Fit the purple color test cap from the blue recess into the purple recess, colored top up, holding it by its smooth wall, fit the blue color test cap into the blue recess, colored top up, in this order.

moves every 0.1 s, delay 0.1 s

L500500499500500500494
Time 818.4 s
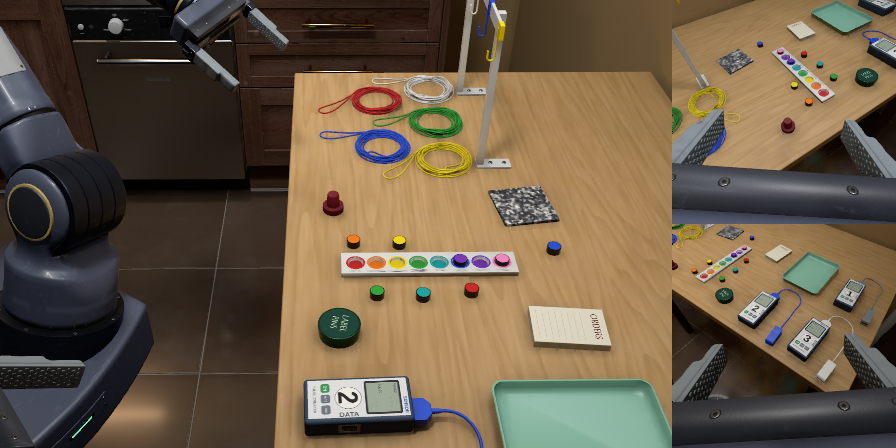C540 R459616334569556546562489422110e346562323 L473634503574551457444514418110e375584476

L506502496500498501500
L515505490500496503481
R500500499 L527508482500493505500
L538512475500490506468
L544516472500488508500
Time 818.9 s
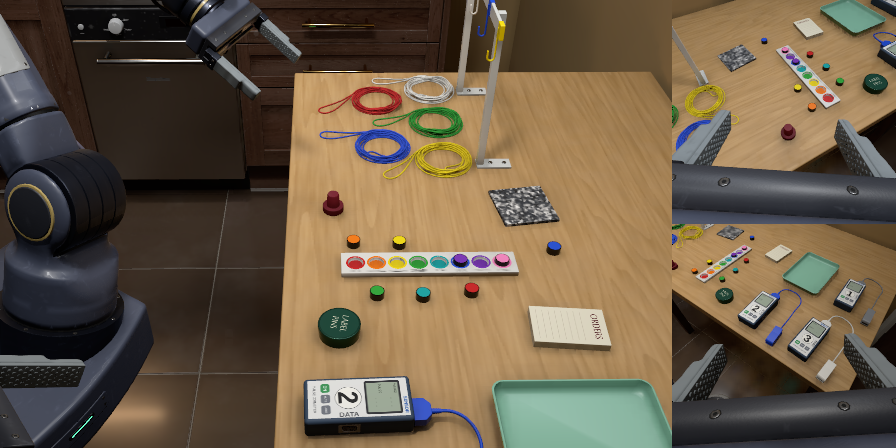C540 R459616334569556546562489422110e346562323 L484638497575556464451510413083e382578473

L544516471500488508483
L545516471500488508500
L544517471499487507487e542482492
L544518471499487507500e546483491
L544518471500487508488e553483486
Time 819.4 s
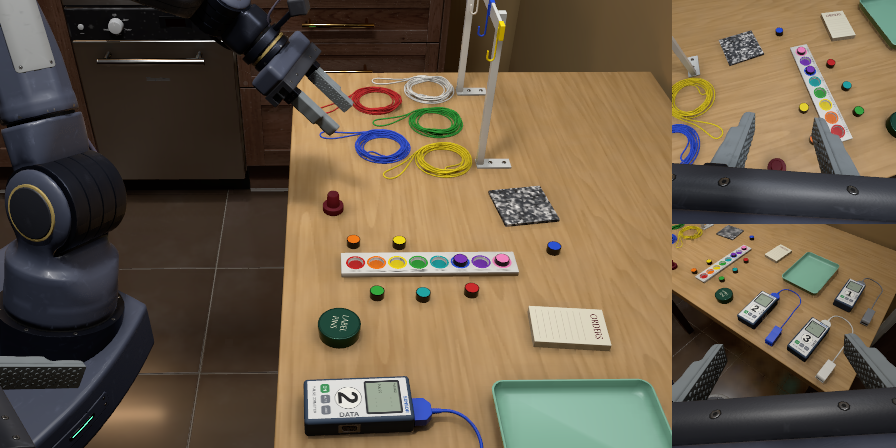C540 R460616334569556546562489422110e346562323 L508647481572567480471503404053e404567468

L543518471500488508500
L543519471500488508492
L543520472500488507500
L543522471500487507500
L542523471499487507500
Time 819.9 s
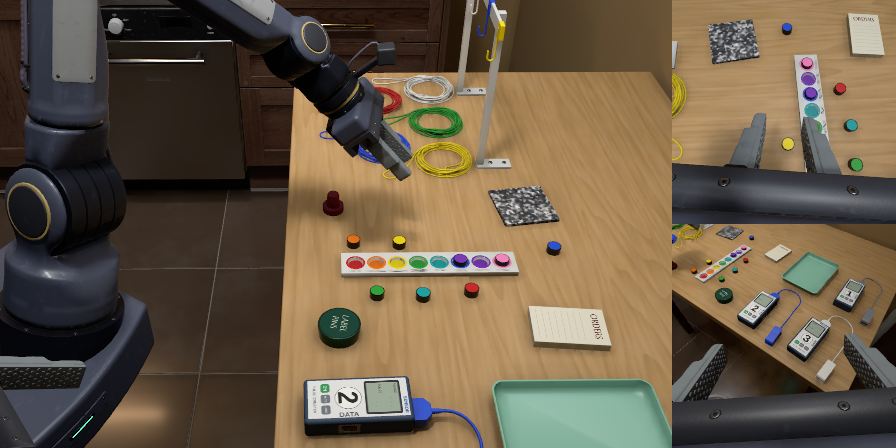C540 R460616334569556546562489422110e346562323 L531659466564577496493500400033e437562454

L541524472499488508500
L537526475500488507500
L531528479500489506500
L521527485500491505500e537521465
L511523492500494504500
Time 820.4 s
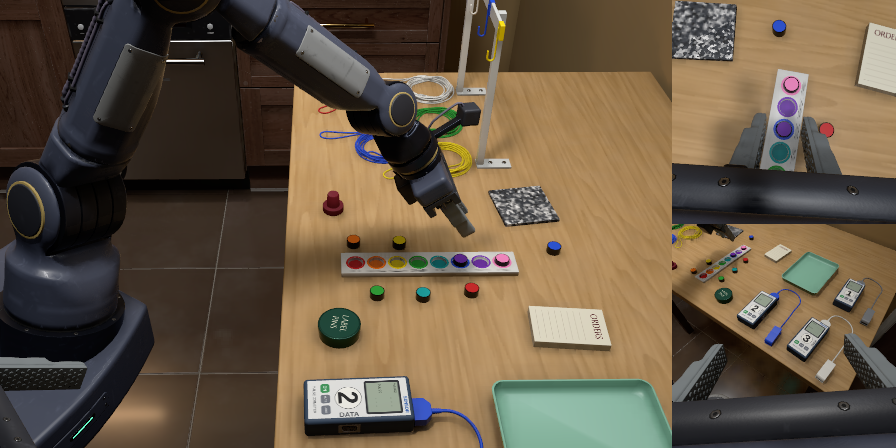C540 R460616333569556546562489422110e346562323 L549673454553585507514500401033e465570429

L504514497500496502500
hold
L500500500
L499499500
hold
hold
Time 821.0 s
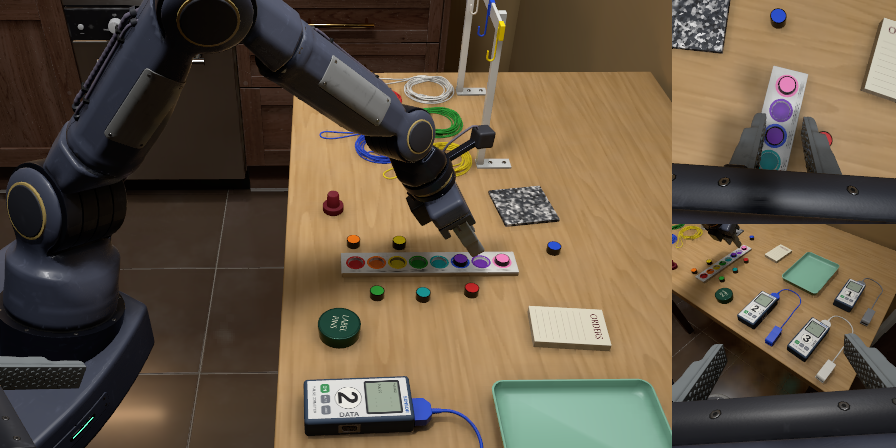C540 R460616333569556546562489422110e346562323 L550677453551586509517500401033e468573426

hold
L498498500
hold
L499498501
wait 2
L498503501
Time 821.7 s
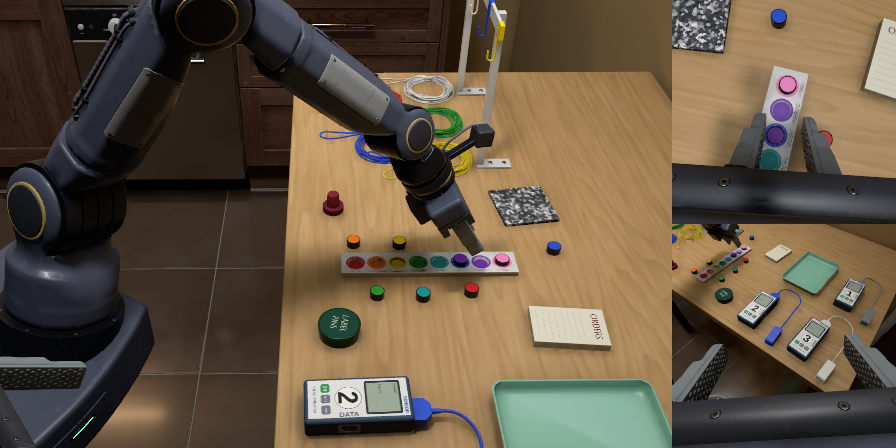C540 R460616334569556546562489422110e346562323 L550677454551586509517500401033e468573426

L497507502
L496511504
L496514504
L497513503
L498510501
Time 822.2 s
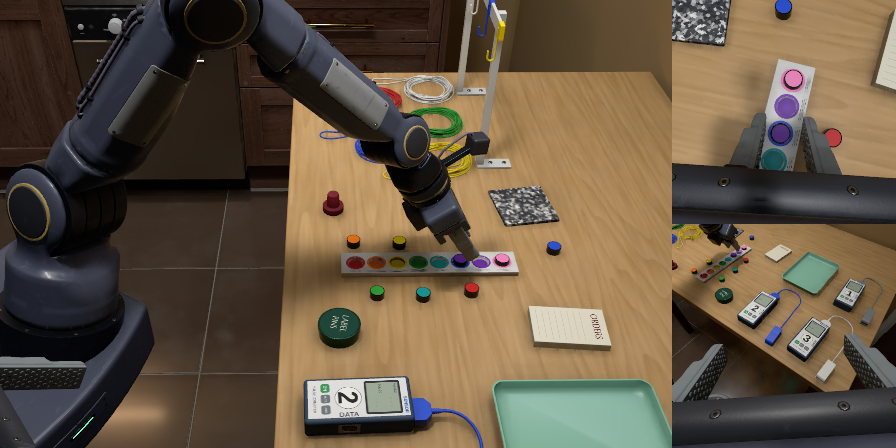C540 R460616334569556546562489422110e346562323 L549683455551586509517500401033e471574431

L498507500
L498507500
L499504500
hold
hold
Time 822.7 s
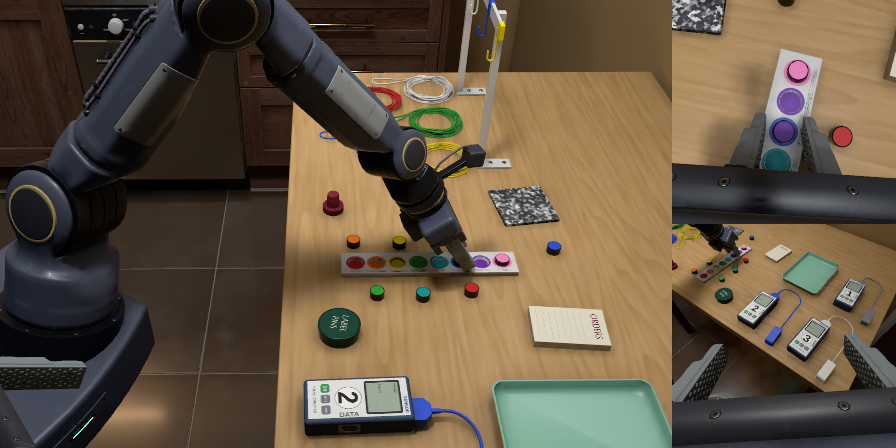C540 R460616334569556546562489422110e346562323 L549686455551586509517500401033e472576432

L499499500500500500483
hold
hold
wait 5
L499497500
L499494500
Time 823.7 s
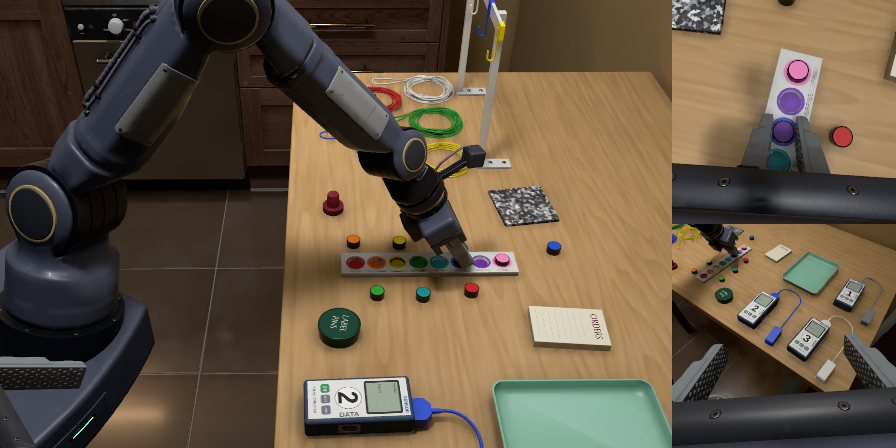C540 R460616334569556546562489422110e346562323 L549686455551586509517500401020e472575432

L499491500
L500490500
L504491500
L509493500
L513496500
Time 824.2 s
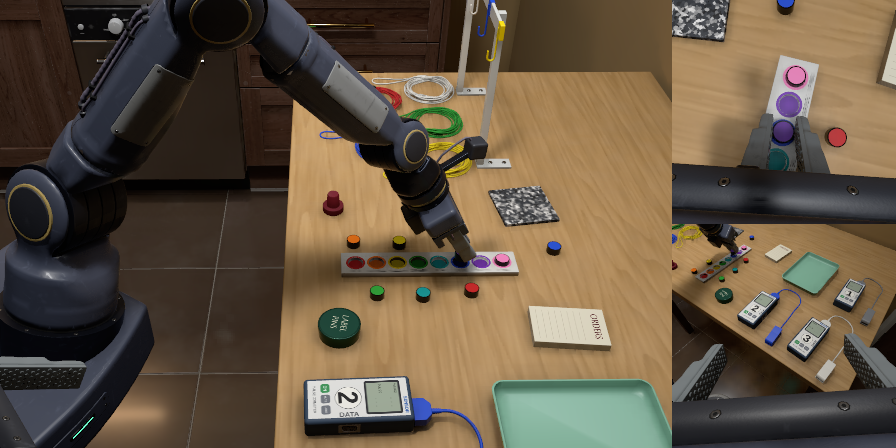C540 R460616334569556546562489422110e346562323 L550682455551586509517500402020e471575429

L516499500
L513503500
L508504500
L503503500
hold
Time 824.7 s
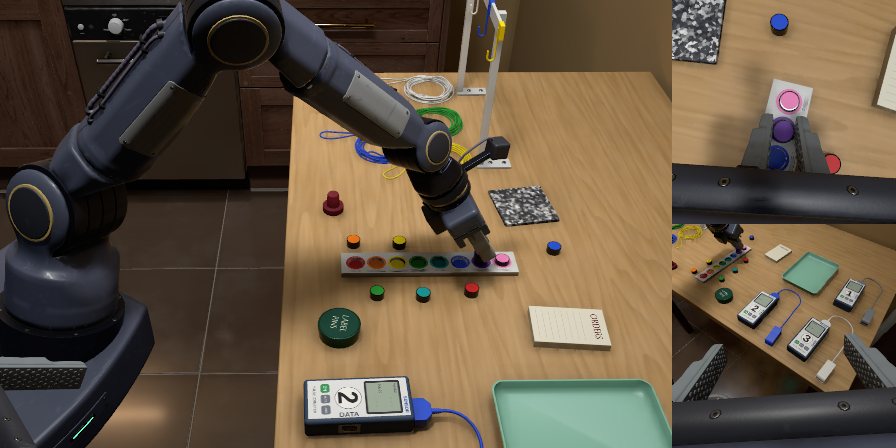C540 R460616334569556546562489422110e346562323 L556683455550586509517500401020e475578427

hold
hold
L499500500
L499501500
L499503500
L499504500
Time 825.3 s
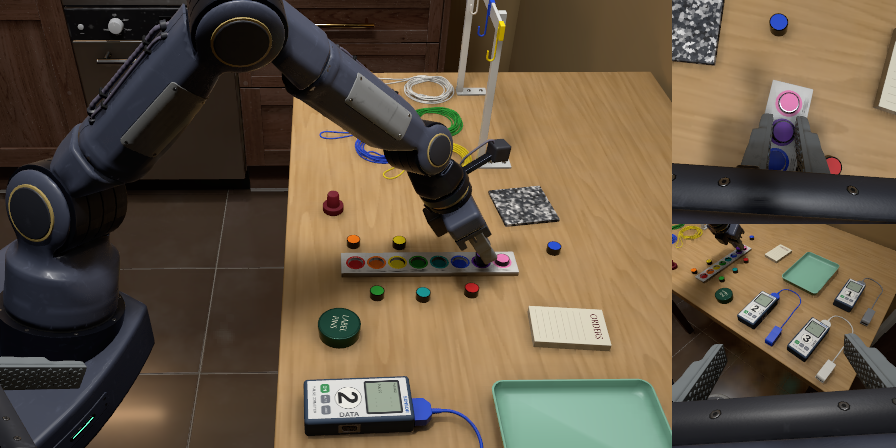C540 R460616334569556546562489422110e346562323 L557684455551586509517500401020e476579427

L499504500
L499504500
L499503500
hold
hold
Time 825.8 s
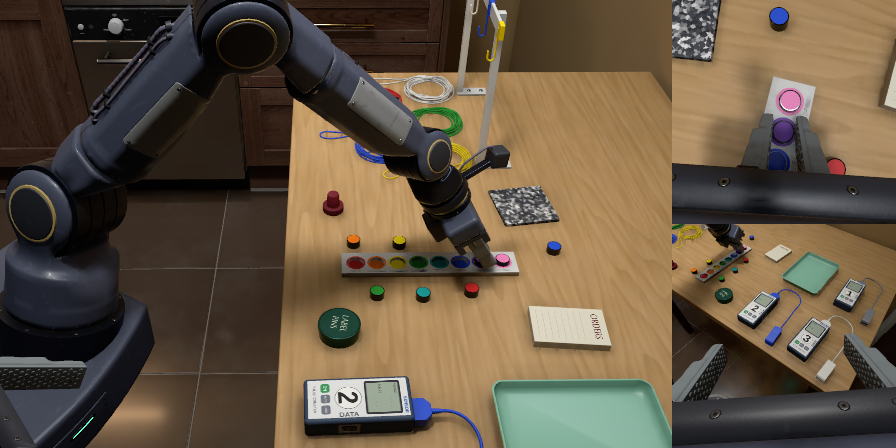C540 R460616334569556546562489422110e346562323 L557686455551586509517500402020e477580428

L499499500500500500513
hold
hold
hold
hold
hold
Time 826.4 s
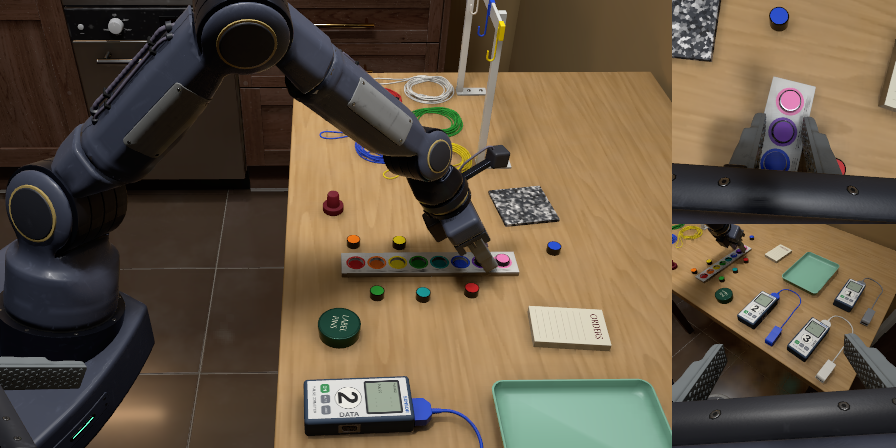C540 R460616334569556546562489422110e346562323 L557686455550586509517500402033e477580428

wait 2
L499494500
L499488501
L503483501
L509480502
L521481506500500499500
L533483510
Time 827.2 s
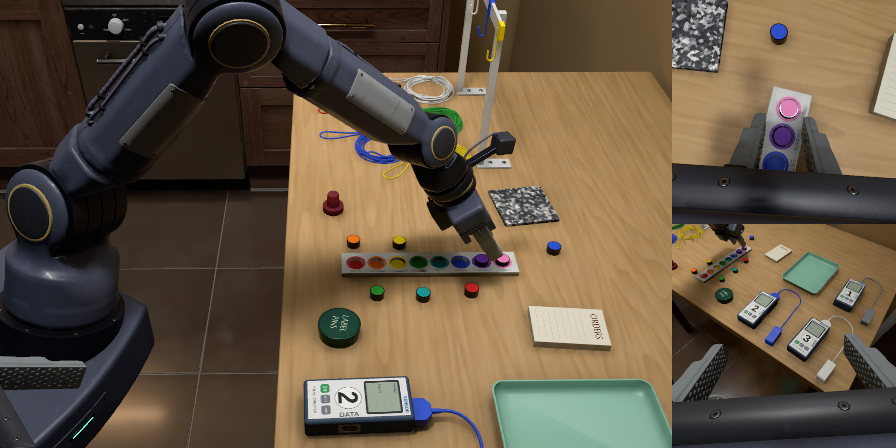C540 R460616334569556546562489422110e346562323 L560679456551586509517500401033e476579425

L540490513
L541496512500500499500
L538503510
L533507509
L522511507500500498500
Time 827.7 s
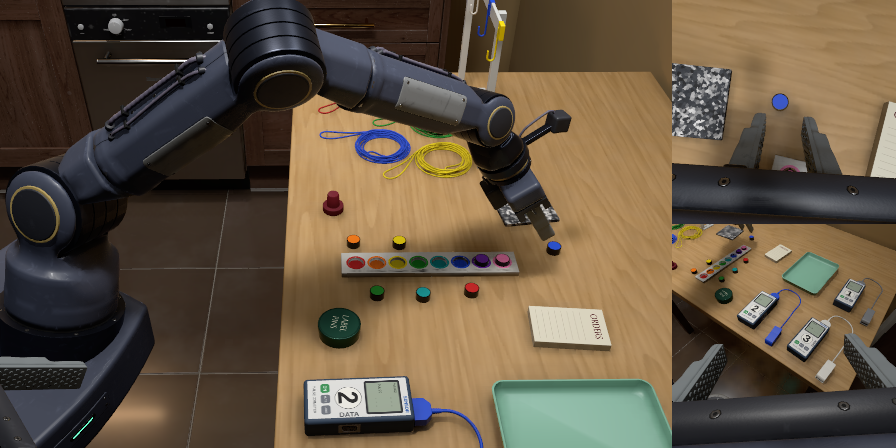C540 R460616334569556546562489422110e346562323 L580677462551585509517500402033e488593426

L512511504
L504507501
hold
L499499500
hold
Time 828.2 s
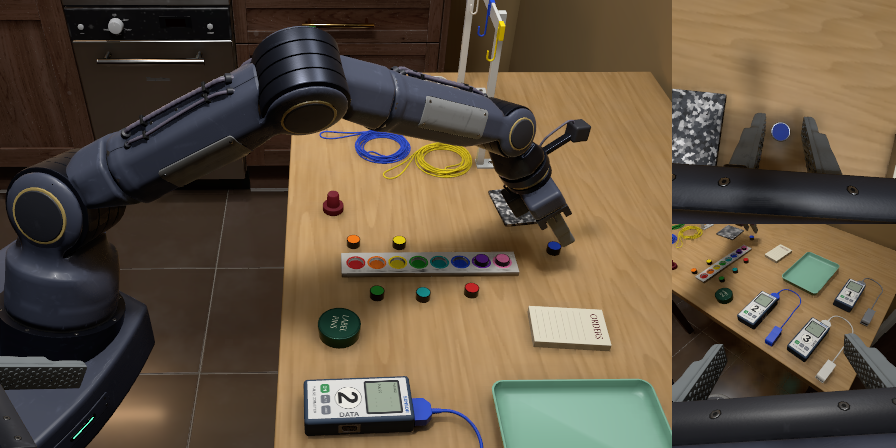C540 R460616334569556546562489422110e345562323 L585681463553584509517500402033e491597427

L499500500
L499507501
L499514502
L499514502
L499509501
L498503500
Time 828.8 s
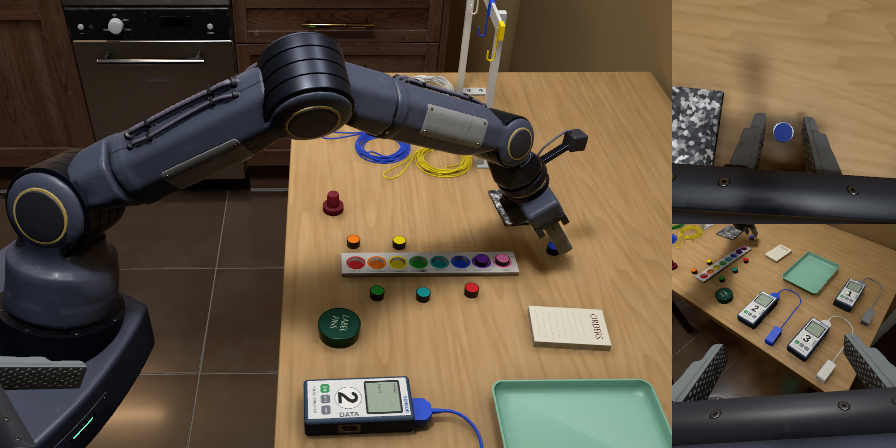C540 R460616334569556546562489422110e346562323 L586686464553585509517500402033e492600428

hold
hold
L499499500500499500483
hold
hold
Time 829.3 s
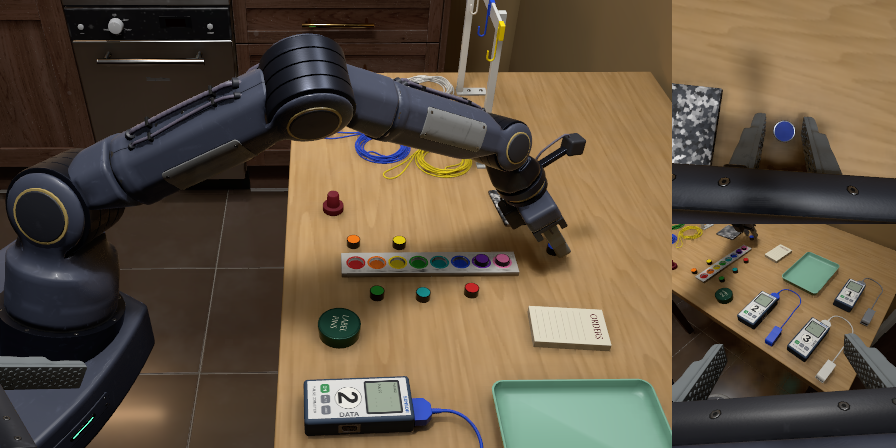C540 R460616334569556546562489422110e346562323 L585687464553585509518500402033e493600428

hold
hold
hold
hold
hold
L499493500500500500495
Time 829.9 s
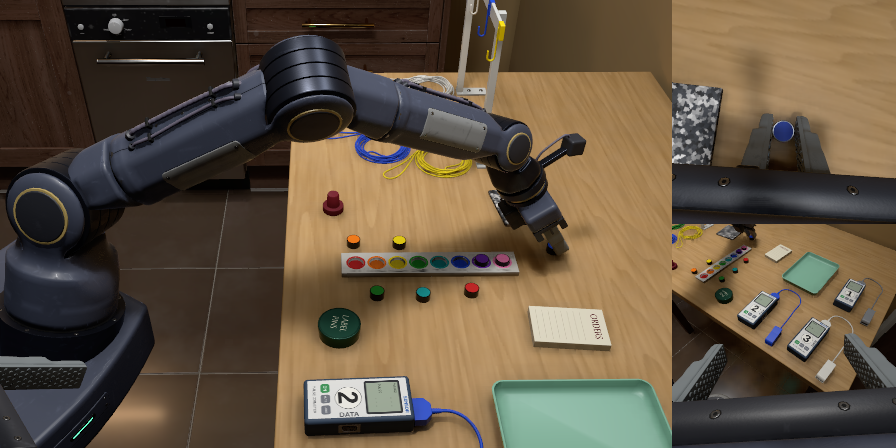C540 R460616334569556546562489422110e346562323 L585687464553585509518500402020e493600428

L498487499
L494481498
L486478497
L471477493
L455480490
